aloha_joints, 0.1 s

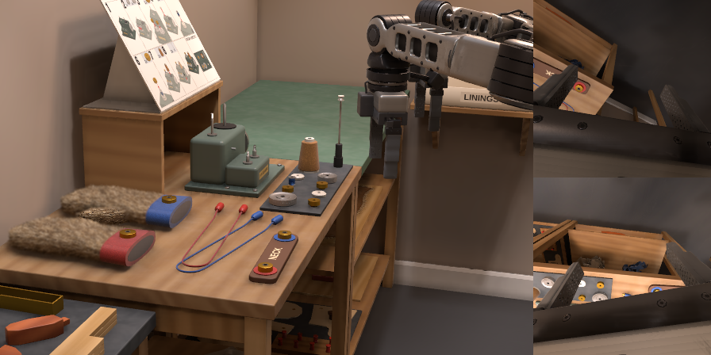R joints -18 91 33 128 -80 101 -140, 299 -355 1044, 0 0 -100, 0 100 0, 110. L joints 103 11 -93 79 -78 92 -112, 464 3 1055, 0 0 -100, 0 100 0, 110. Torso joints 428. Base. Camera 773 1395 1453, -8 -95 -29, -100 8 2
[1.796, 0.197, -1.618, 1.379, -1.354, 1.610, -1.959, 1.00, -0.310, 1.590, 0.573, 2.235, -1.393, 1.765, -2.451, 1.00, 0.428, 0.000, 0.000, 0.000]

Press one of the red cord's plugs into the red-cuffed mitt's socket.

[1.795, 0.190, -1.618, 1.369, -1.354, 1.611, -1.962, 1.00, -0.310, 1.584, 0.573, 2.233, -1.396, 1.769, -2.456, 1.00, 0.428, 0.021, 0.000, -0.054]
